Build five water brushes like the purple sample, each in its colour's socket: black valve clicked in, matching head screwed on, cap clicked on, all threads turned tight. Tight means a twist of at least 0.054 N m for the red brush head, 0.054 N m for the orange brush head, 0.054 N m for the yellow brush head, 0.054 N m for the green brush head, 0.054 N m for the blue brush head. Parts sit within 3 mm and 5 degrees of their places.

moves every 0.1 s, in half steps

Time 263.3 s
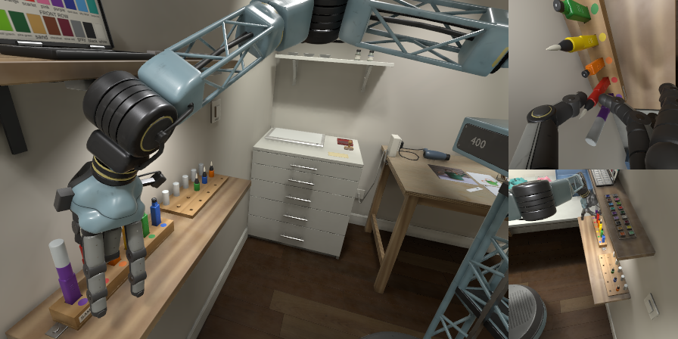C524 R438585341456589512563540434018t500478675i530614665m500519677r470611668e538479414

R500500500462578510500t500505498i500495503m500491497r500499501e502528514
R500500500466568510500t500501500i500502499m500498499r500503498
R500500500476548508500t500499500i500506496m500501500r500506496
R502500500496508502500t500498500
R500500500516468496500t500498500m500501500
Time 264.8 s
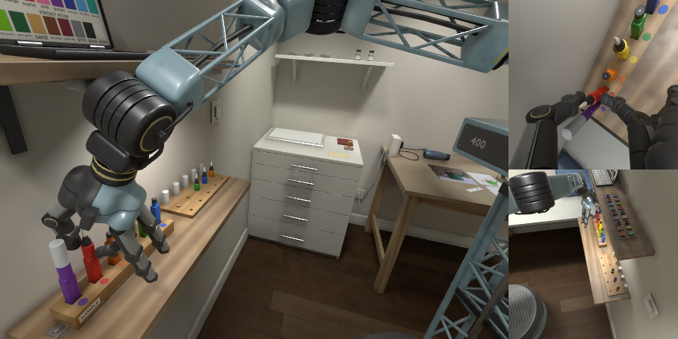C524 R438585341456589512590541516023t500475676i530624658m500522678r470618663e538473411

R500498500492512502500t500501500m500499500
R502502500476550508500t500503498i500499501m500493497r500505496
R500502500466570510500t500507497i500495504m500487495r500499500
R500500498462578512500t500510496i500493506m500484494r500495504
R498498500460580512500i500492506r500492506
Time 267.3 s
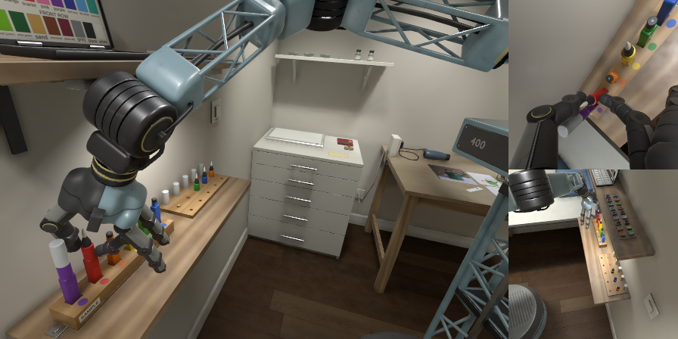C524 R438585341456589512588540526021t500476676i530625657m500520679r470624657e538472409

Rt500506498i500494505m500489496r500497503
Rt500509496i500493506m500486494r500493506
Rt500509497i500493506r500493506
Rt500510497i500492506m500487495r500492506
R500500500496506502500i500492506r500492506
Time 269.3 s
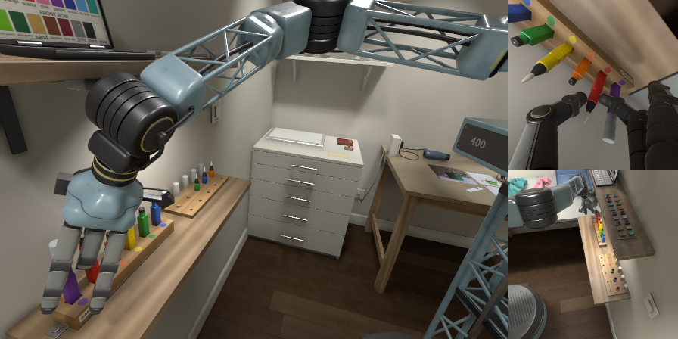C524 R438586341455589510533527410021t500476675i530601674m500520677r470599675e539483417

R502498502526430496500m500502500
R502498502526428496500
R500498504526428496500i500508495m500502500r500509495e510484514
R500500502526428498500i500515490m500502500r500517489
R500500500526428498500i500515490r500518488
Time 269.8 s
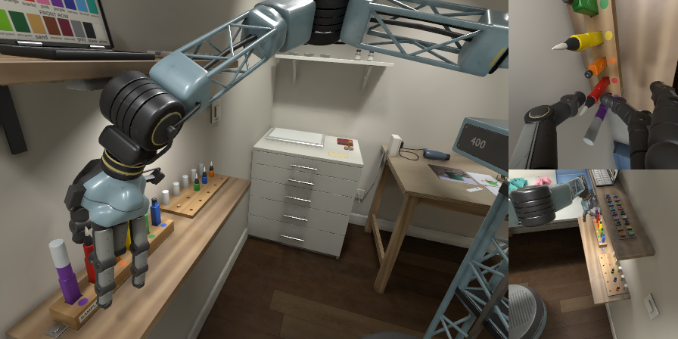C524 R438586341454589502578542454026t500474675i530607670m500523678r470606671e541478419

R502498500526428500500t500499501i500518487r500516488
R502498502524434500500t500502501m500497501r500513490e508492512
R500498502520444502500t500504501
R500498500512462500500t500505500m500496500
R500498498506482500500t500505500m500495500
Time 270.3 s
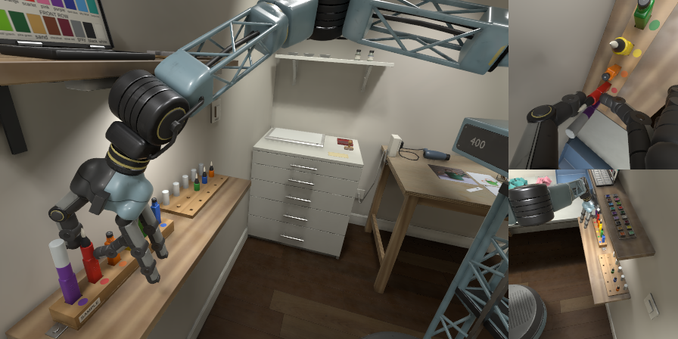C524 R438585341454589495589546507022t500476676i530624657m500522679r470624657e542476421

R500500500t500502499i500499500m500495498r500499500
Rt500505498i500495504m500489496r500496503
Rt500509496i500493506m500484493r500493506
Ri500492506m500485494r500492506
Rt500510496i500492506m500484494r500492506
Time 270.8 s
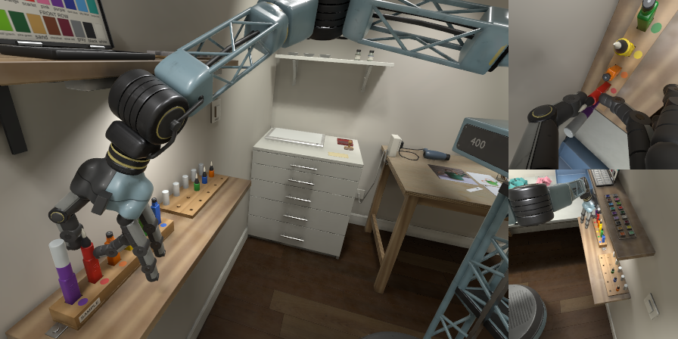C524 R438585341455589495589546509019t500478676i530620661m500520678r470620661e542476421

Rt500509497i500492506m500485495r500492506
Rt500512496i500492505m500481493r500492505
R500498498500504500500t500518493i500492505m500471487r500492505
R500498498500510500500t500520492i500492505m500469486r500492505
R500498498500518500500i500492505r500492505
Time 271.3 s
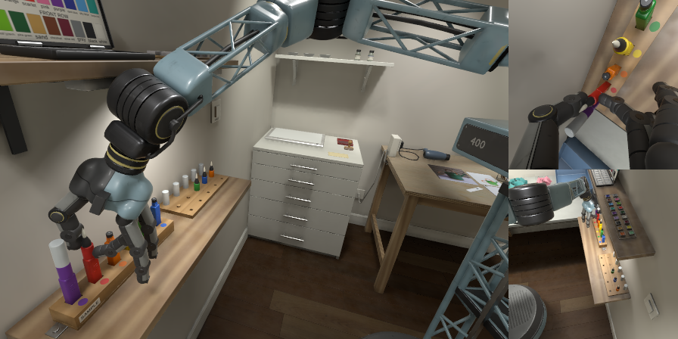C524 R438585341455589496589545506017t500479675i530606670m500519677r470607670e542475420

R500500498500526502500i500492505r500492505
R498500496500532502500i500492504r500491504
R498500496502536502500
R498500498502538500500
R498498498500534500500i500497501r500498501
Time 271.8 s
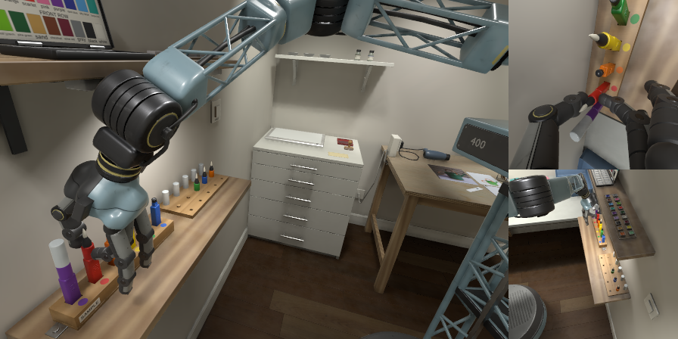C524 R438585341456589509587545482017t500479675i530596676m500519677r470595676e539474413

R498498500500520502500
R498500500
hold
hold
R498500500500510502500
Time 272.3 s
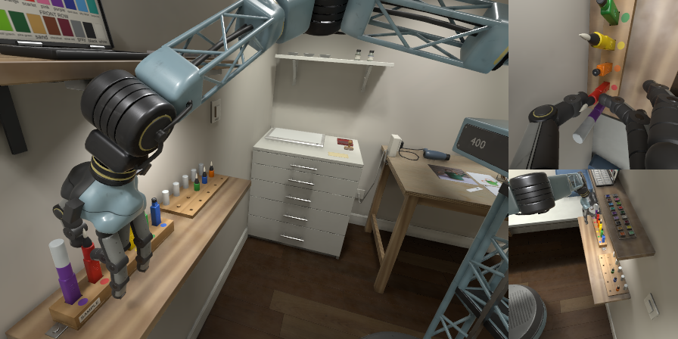C524 R438585340457589513586545475017t500479675i530594676m500519677r470594676e538474411

R496500500500520502500
R496498498500530502500e488508474
R496498498502534502500
R496500498502534502500
R496500498500530502500
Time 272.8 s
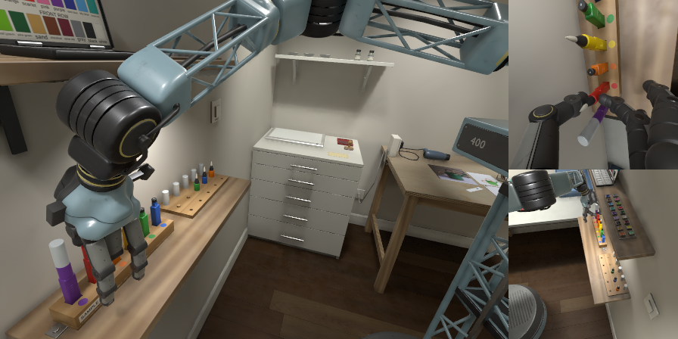C524 R438585340461589523577545456016t500479675i530594676m500519677r470594676e535476404

R496498500500518502500
hold
R498500502
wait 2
R500500500500500500500
hold
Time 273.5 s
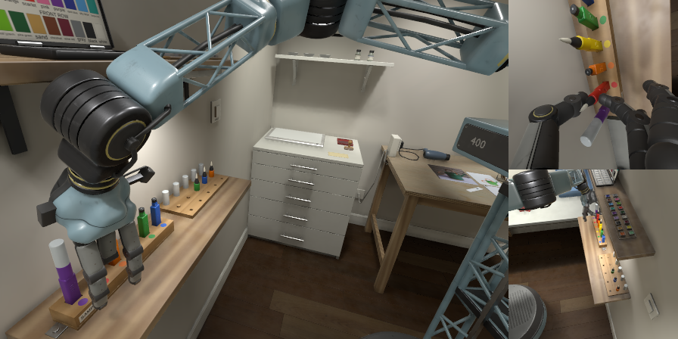C524 R438585340463589525574545450016t500480675i530594676m500519677r470594676e534476402

hold
hold
R498500502t500511496m500481493
Rt500502499m500497499
Rt500499500m500501500
hold
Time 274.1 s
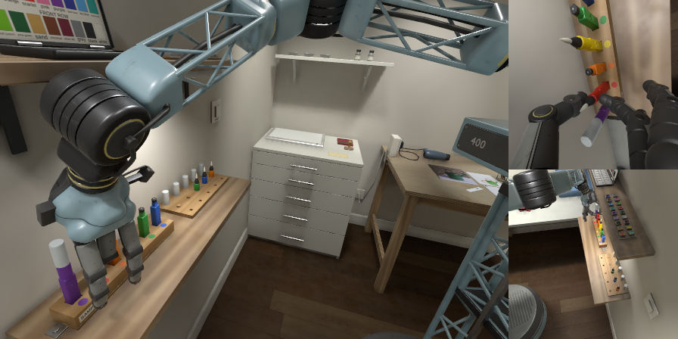C524 R438585340463590525574544450018t500479676i530594676m500520678r470594676e534476402

R498500500502500502500t500499500
R500500500m500500499
R500500500500500502500t500497500m500502500
Rt500497499m500503500
hold
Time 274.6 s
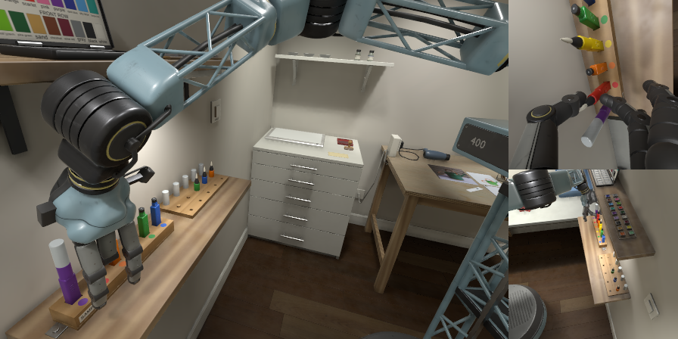C524 R438585340462589525574546450024t500475676i530594676m500522677r470594676e534476402

Rt500499500i500506497r500506497
Ri500518491r500518491
Rt500499501i500520489r500520489
Ri500519488r500519488
Ri500512491r500512491
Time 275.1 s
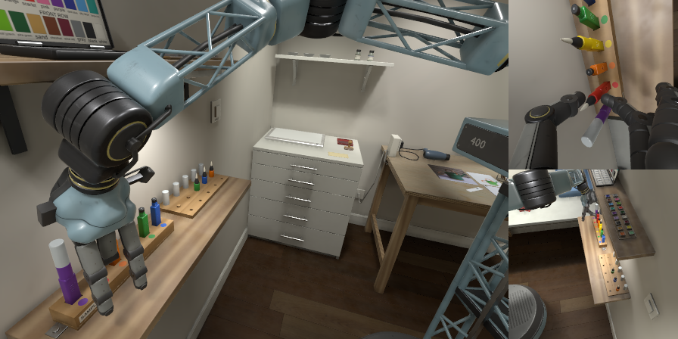C524 R438585340462589525574546450027t500474676i530611668m500524678r470611668e534476402

Ri500510492r500510492
Ri500507494r500506494
Rr500504496
R506496504
R518490514r500505496
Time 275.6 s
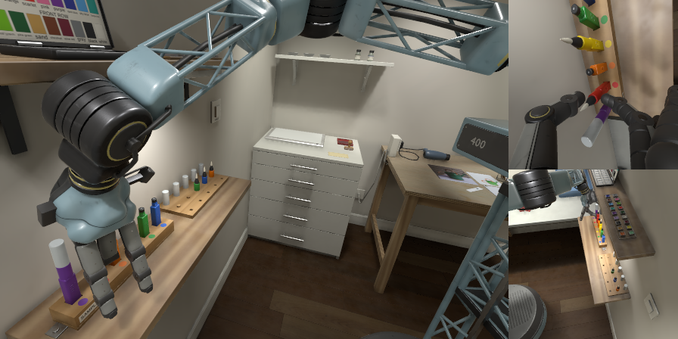C524 R438585340462589525574546450027t500473676i530624657m500524678r470620661e535476402

R534482526502500498500t500502500m500498500r500505496
R550476538504496498500t500506498i500497502m500492498r500502498
R568478550512486496500t500501500i500500499m500500501r500503497
R584490566520472494500i500501499m500502501
R588500582528464490500m500504501r500502498e540448554
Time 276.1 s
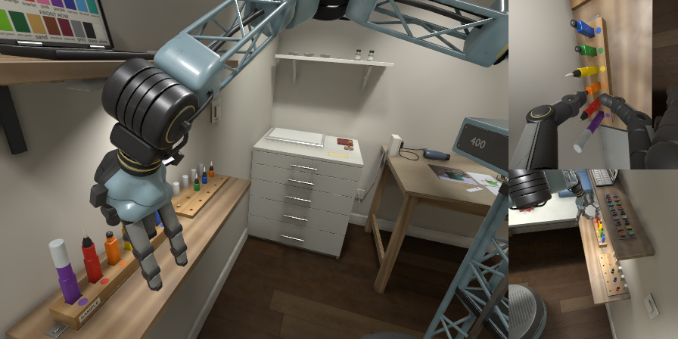C524 R450580349461588528577547457021t500476675i530623658m500521677r470623658e541465413

R582510594530462488500e540456552
R570516602530464488500t500499500e538462546
R558524610530464486500e538468544
R546526614530464486500e534474540
R536528618530466486500e532480538
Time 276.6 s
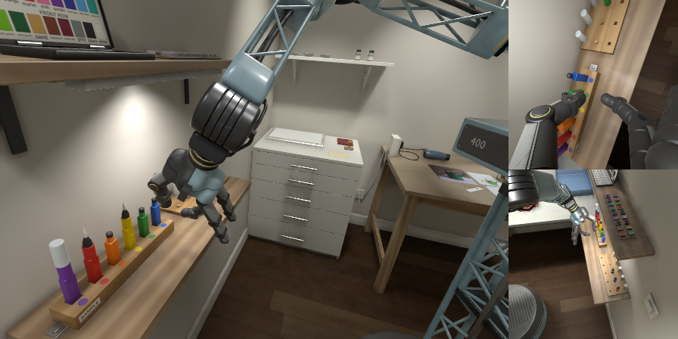C524 R468585377458583537590544502026t500475676i530625657m500524678r470625657e551455425

R528528620530468486500e528484532
R520532620530468486500e524490528
R512532622530468484500e518494522
R506532620530468484500e514500520
R498534620532468484500e510506518
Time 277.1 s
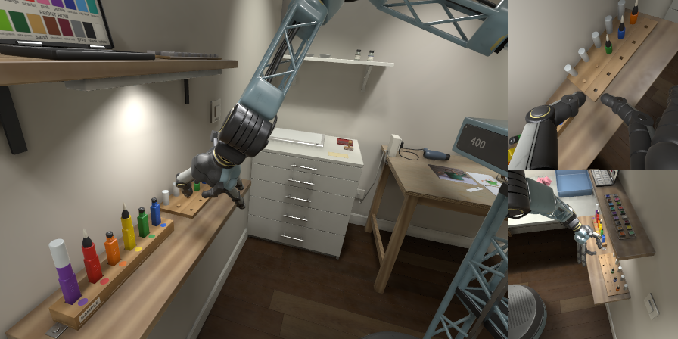C524 R473592408456577546588528538026t500475676i530625657m500524678r470625657e557453432

R492536618532468482500e504512514
R488532608532470480500
R486528592532470482500
R484522568528474484500
R484516544518484490500
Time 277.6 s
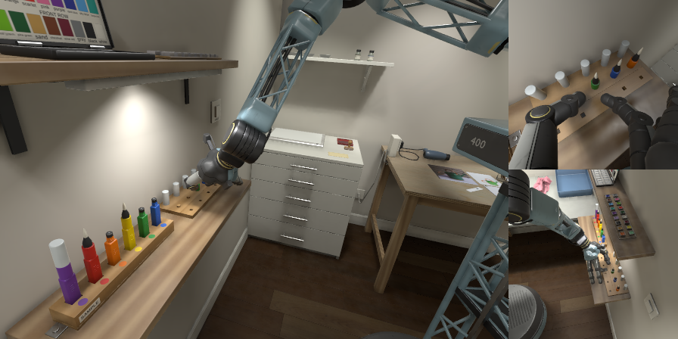C524 R470600434454570554576500565026t500475676i530625657m500524678r470625657e556456433

R488508520510492494500
hold
R500500500
hold
hold
hold
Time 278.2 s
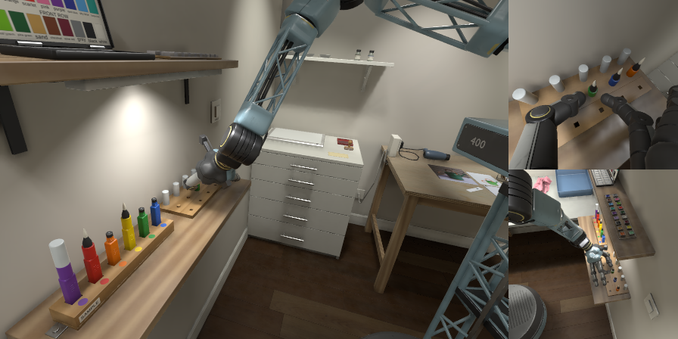C524 R468601437454569555574495567026t500475676i530625657m500524678r470625657e555457432

R496504504
R490508512
R486512518
R484512518
R486508514
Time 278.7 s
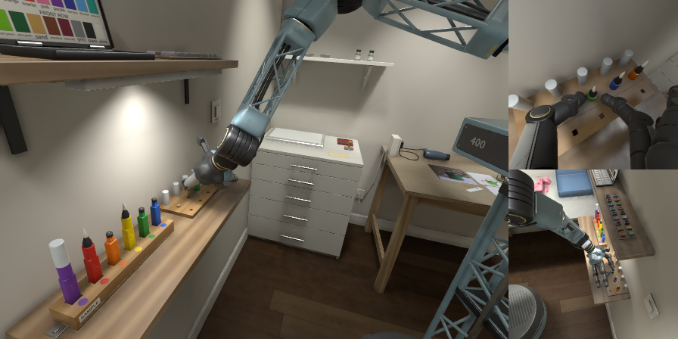C524 R466604439454569555574495567026t500475676i530625657m500524678r470625657e555459433

R490506510
R494502506
hold
hold
Rt500501500m500499500
Rt500505500m500495500
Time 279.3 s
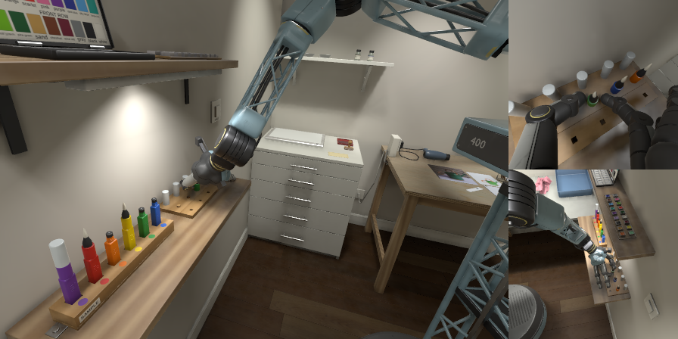C524 R464604441454569555574495567025t500475676i530625657m500523678r470625657e554460433

hold
Rt500505500m500495500
Rt500501500m500498500
Rt500501499i500496503m500497499r500496503
Rt500502500i500494505m500496499r500494505
Ri500494505
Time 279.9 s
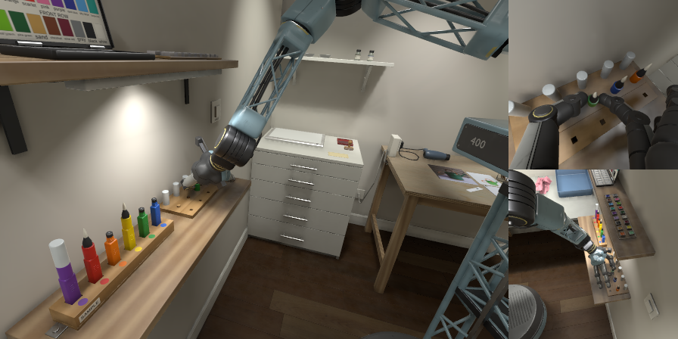C524 R464604441454569555574495567017t500479676i530622659m500519678r470621659e554460433

Ri500495504m500497499r500496503
Rt500502499i500496503r500496503
hold
Rr500498502
hold
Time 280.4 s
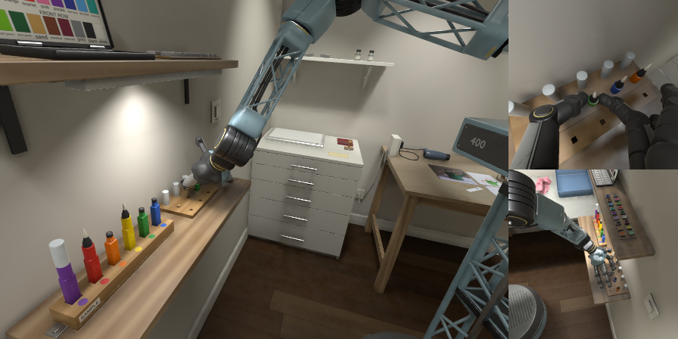C524 R464604441454569555574495567016t500479676i530616663m500519678r470616664e554460433

R500496500
R500490500
R500482500
R500470490
R500458474e508468490
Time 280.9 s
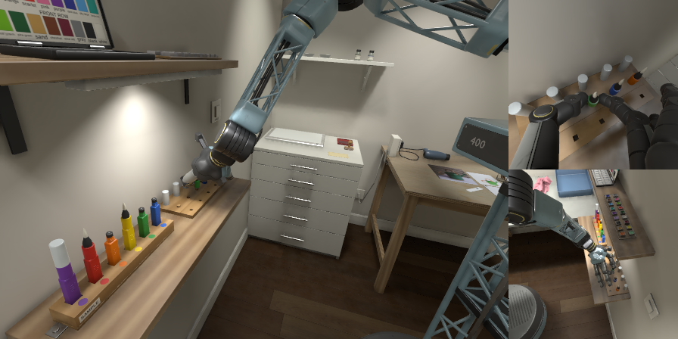C524 R464601440454569555574495567016t500479676i530616664m500519678r470616664e555458433

R502448444500504500500e502460476
R508442416500508500500
R516442396498514500500
R524448388498522498500
R526454388498528498500
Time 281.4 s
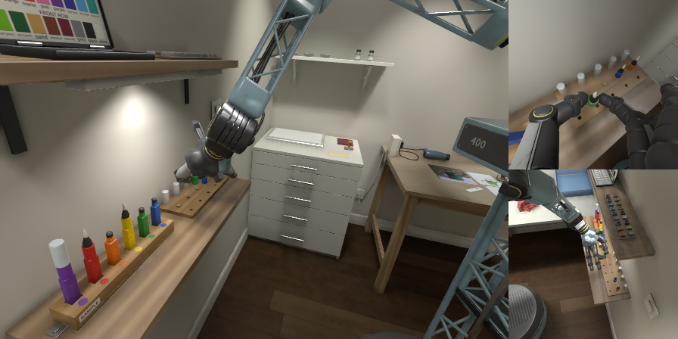C524 R468586417460570559581496559016t500479676i530616664m500519678r470616664e553447422

R520460384500532498500e468490428
R502466384500536498500e458512426
R474474386500538498500e448532418
R446480392502536498500e444548412
R426486402502530500500
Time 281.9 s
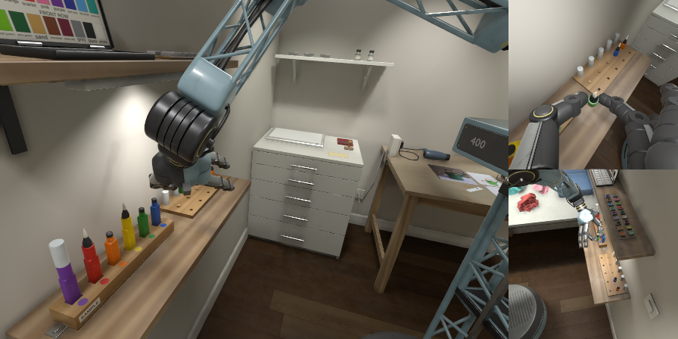C524 R466579392478571567594495535016t500479676i530616664m500519678r470616664e543450403

R420490418502524500500
R424494436502520502500
R440502454502514502500
R460510472502510502500
R480512488
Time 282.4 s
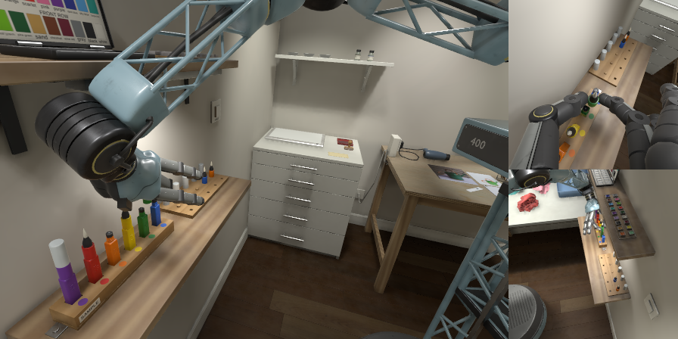C524 R450579377490570571598495519016t500479676i530616664m500519678r470616664e533465385

hold
hold
hold
R500500500
hold
hold
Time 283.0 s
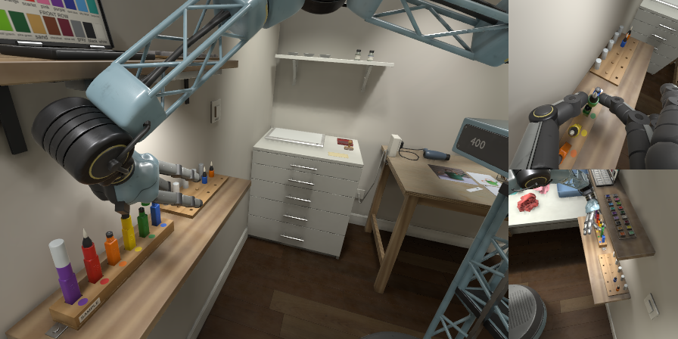C524 R449580376490569571598495518016t500479676i530616664m500519678r470616664e533466384

hold
R498500496t500504499i500499501m500493498
R494502492t500508498i500495504m500488496r500495504
R492502488t500510497i500492505m500486495r500492505
R494502488i500492505r500492505
R496502490i500492505m500486495r500492505
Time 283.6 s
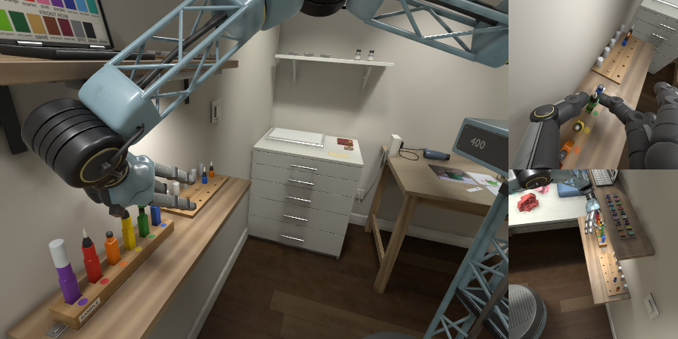C524 R447580374490569571598495518014t500480676i530608669m500518678r470608669e532468383

R496504494i500492505r500492505
R498506498i500492505r500492505
R500508500i500491504r500493504
R502508500
R500510500i500495502
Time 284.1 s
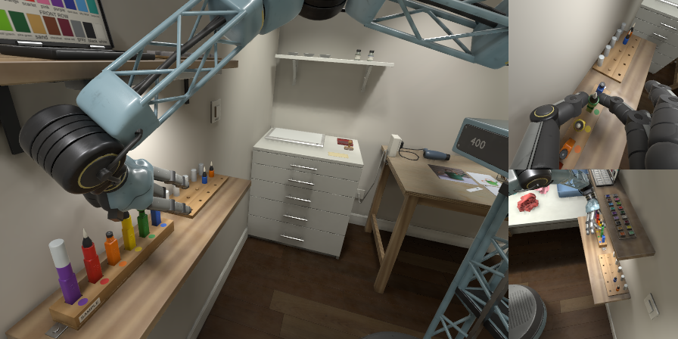C524 R447582374490569571598495518014t500480676i530596675m500517678r470599675e532469382

R500512500
R500512500
R500510500
R500510500
R500510500
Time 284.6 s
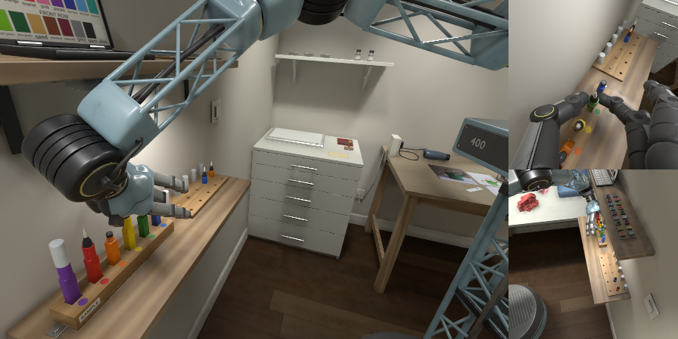C524 R447585374490569571598495518014t500481676i530595676m500517678r470598675e531471381

R500508500
hold
hold
R500502500t500504499m500493498
R502500500t500499500m500499500
R502500500m500501500
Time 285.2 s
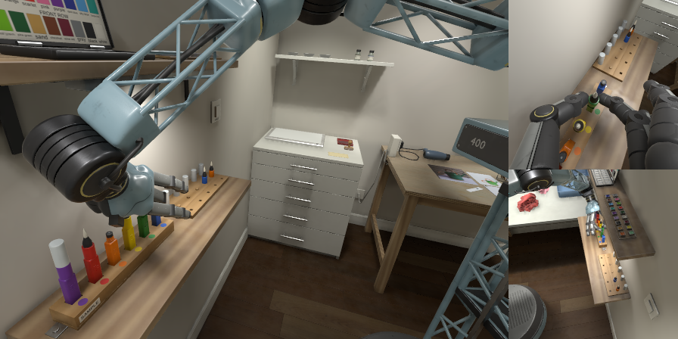C524 R447585374490569571598495518015t500480676i530595676m500518678r470598675e531471381

R500500500t500499500
Rt500499500m500501500
Rt500499500
Rt500495500i500502499m500505500r500502499
Rt500495500i500514493r500514492
Ri500520489r500516490
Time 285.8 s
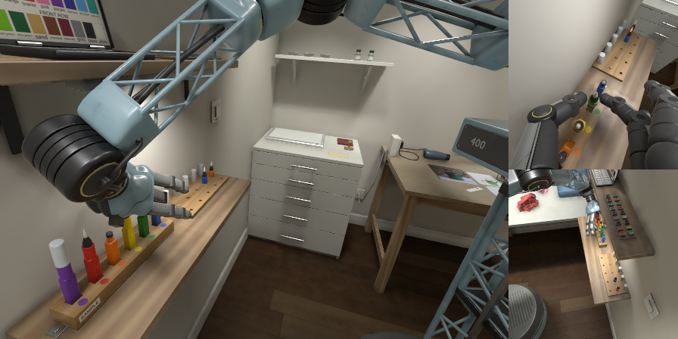C524 R447585374490569571598495518022t500477676i530596675m500522678r470599675e531471381

Ri500517490r500515490
Ri500516489r500512491
R502500500498500502500i500511491r500511491
R502498502490498516500i500508493r500508493
R504498504480494530500i500503497
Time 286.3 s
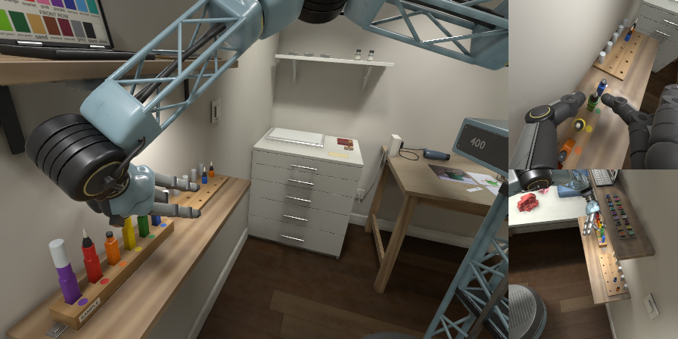C524 R447585373487571570598500519028t500474676i530620661m500524678r470622659e532469383

R508496508466486538500i500503497r500503498
R510498508454478536500i500503497e554430624
R508498508448470524500i500503497
R506498508450462510500i500506495m500499500
R502496506458456500500t500504500m500496500
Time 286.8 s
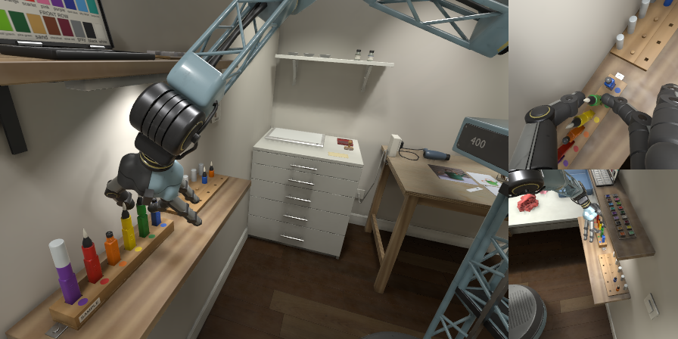C524 R448585374460582541591530529028t500474676i530618663m500525678r470625657e544455410

R500496506468456492500t500505500m500495500
R498496504472478494500t500505500m500495500
R498500502474514502500t500502500m500499500
R500500500470548508500t500503499i500499500m500494498r500498501
R500500498464568510500t500507497i500496504m500488495r500495505
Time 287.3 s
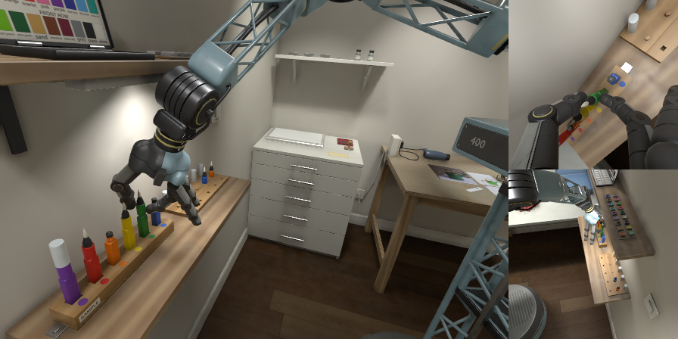C524 R448584375456589513587538531021t500477676i530624657m500521679r470625657e551455425

R500500500462576510500t500509496i500492507m500484494r500493506e504520520
R500502502462580512500i500491507r500492506
R498500500462580512500t500510497i500491507r500492506
R498500500460580512500i500492505r500492506
R498500500460578512500i500494504r500492505e504524520
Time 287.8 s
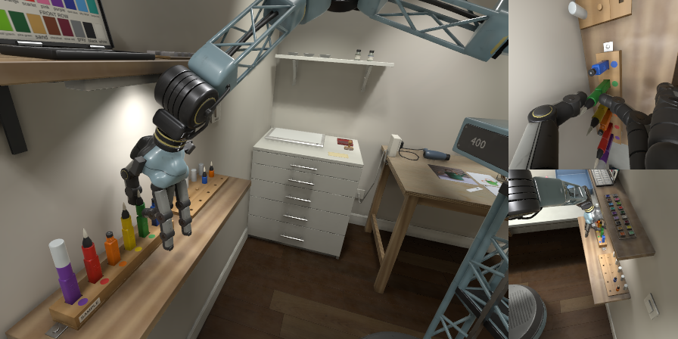C524 R448584375457589513579544457019t500478676i530613667m500520677r470614665e552460429

R498500500462578512500i500496503r500492505
R500500500464576512500t500506498m500490497r500497502
R500500500468568510500t500501500i500501500m500498500r500504498
R500500502478546508500t500499500i500502499m500501500r500506497
R500500502498504502500t500498500
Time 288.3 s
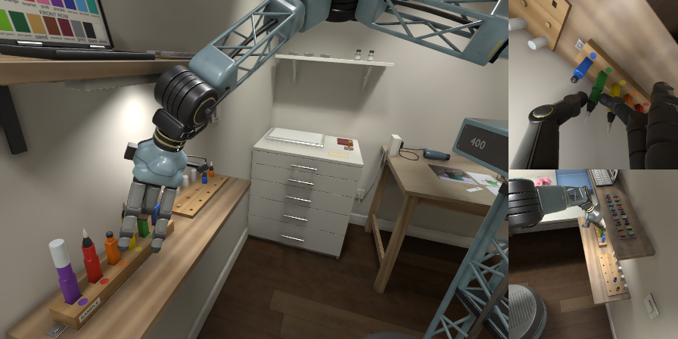C524 R447584375457589512528526408019t500478676i530609670m500520678r470611668e553464433

R500500500518464496500t500498500m500501500r500501499e500494498
R500500498532436490500t500498500m500501500r500501499
R500500500536424488500t500497500m500503500r500501499
R500500500538420488500t500497500m500503500r500500499
R502498500538420490500
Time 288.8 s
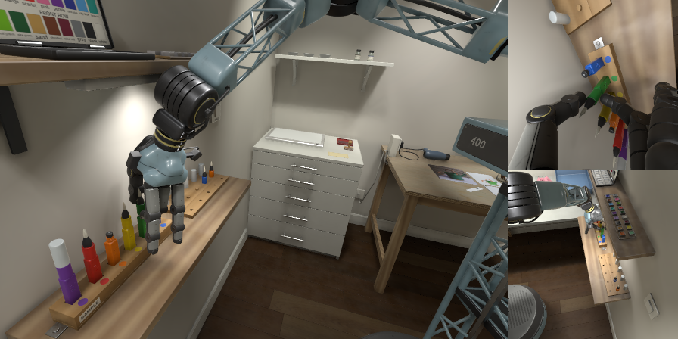C524 R447585375457589512570542441025t500475676i530610669m500523678r470613666e552461430

R500498498540420490500i500504497m500501500r500504497
R500500500540422490500i500508494r500508494e498484486
R500500500538422488500i500511491r500509493
R502500500538422488500t500501500i500511491m500499500r500509493e496464466
R500498500534430490500t500505500m500496500e494456456
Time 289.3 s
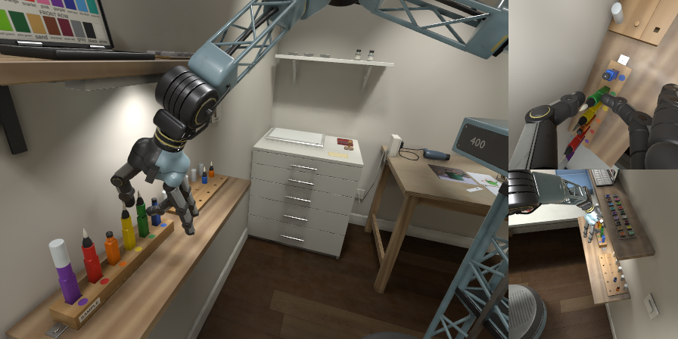C524 R447585375456589512590542515027t500474676i530619662m500524678r470621660e551455425

R500498496530442492500m500495500
R500500500510480496500t500505500
R500500504490520502500t500501500m500499500
R500500502472554508500t500504499i500499501m500494498r500498501e504522526
R500500498464572510500t500507497i500495504m500488496r500494505
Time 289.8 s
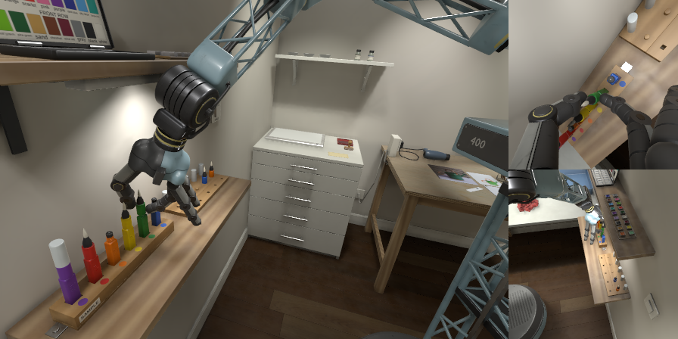C524 R447584374456589512589540523021t500477676i530624657m500521678r470624657e551452423

R500502500462580512500t500509496i500491508m500485494r500491508e504526526
R500500500462580512500i500492507r500492506
R500500498462578512500t500510497i500492506m500485495r500494505
R498500502460580512500i500492506r500494504
R498500500460580512500r500493505
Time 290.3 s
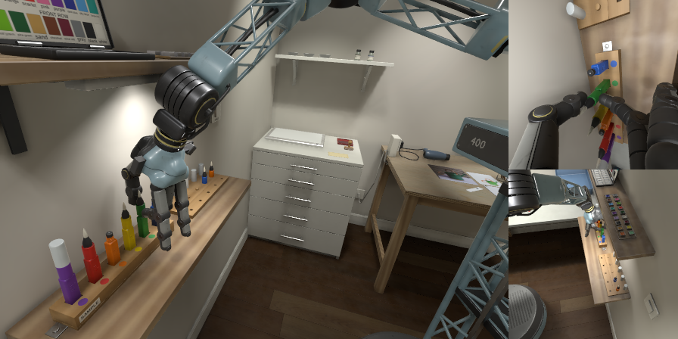C524 R448584375457589512574543448019t500478676i530610669m500520677r470611668e552458428

R500500500462580512500i500498501
R500500500464574512500t500505498m500492497r500498501
R500500500468564510500t500499500i500502499m500499500r500503498e504522520
R500500502482538506500m500501500
R500500500502496500500t500498500m500501500
